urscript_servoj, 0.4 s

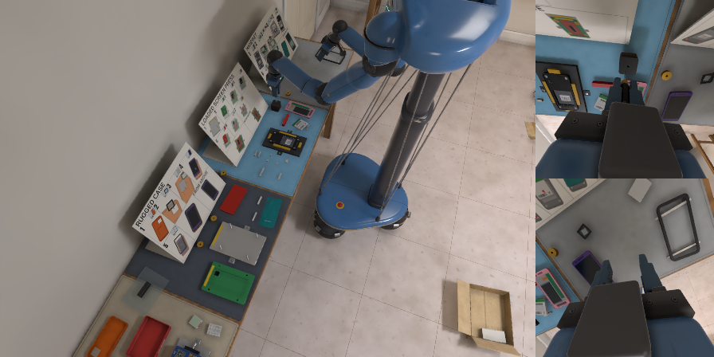R joints 20 -15 122 0 -86 -1, 400 -331 144, 34 -13 -93, -33 -95 1, 50. L joints -26 27 69 0 -97 20, 546 -9 125, 0 0 -100, -9 -100 0, 16. Torso joints 791. Base. Camera 33 1256 1518, 22 -47 -85, -93 -37 -4
servoj([0.3444, -0.2566, 2.1245, -0.0041, -1.4956, -0.0150]) # right
rq_move(121) # right
servoj([-0.4470, 0.4727, 1.2115, 0.0025, -1.6873, 0.3546]) # left
rq_move(213) # left
set_torso([0.791])
set_base([0.000, 0.000, 0.0000])

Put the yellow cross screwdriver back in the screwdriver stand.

servoj([-0.4523, 0.5035, 1.1588, 0.0032, -1.6641, 0.4415]) # left
rq_move(255) # left
set_base([0.000, 0.000, -0.0001])
